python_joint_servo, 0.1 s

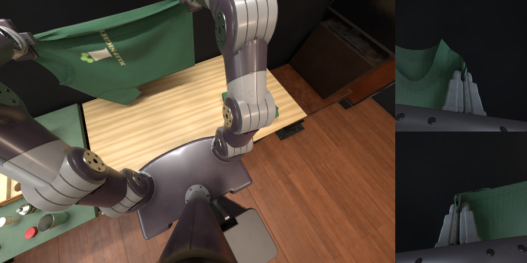R joints 9 8 26 75 5 8 -104, 659 -284 525, 88 -13 -45, -46 -8 -88, 6. L joints 13 16 11 84 -1 6 -102, 660 324 522, 87 20 -45, 47 -12 87, 5. Torso joints 786. Base. Camera -7 -23 835, 32 -15 -94, -42 -91 0
right.servo_j([0.163, 0.132, 0.457, 1.303, 0.092, 0.146, -1.817])
right.gripper.move(0.006)
left.servo_j([0.221, 0.287, 0.186, 1.462, -0.010, 0.099, -1.786])
left.gripper.move(0.005)
torso.move(0.786)
base.move(0.000, 0.000, 0.000)

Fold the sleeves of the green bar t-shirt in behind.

right.servo_j([0.159, 0.163, 0.432, 1.259, 0.078, 0.153, -1.797])
right.gripper.move(0.008)
left.servo_j([0.218, 0.317, 0.164, 1.407, -0.029, 0.122, -1.766])
left.gripper.move(0.002)
